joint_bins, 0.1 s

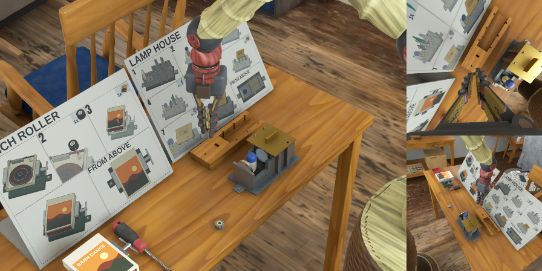R joints -5 27 27 85 0 40 -122, 646 60 127, 2 0 -100, -80 -60 -1, 7. Torso joints 243. Base. Camera -283 883 1206, 56 -49 -67, -68 -73 -4

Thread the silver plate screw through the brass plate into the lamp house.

133 119 132 138 128 123 111 0 128 128 128 128
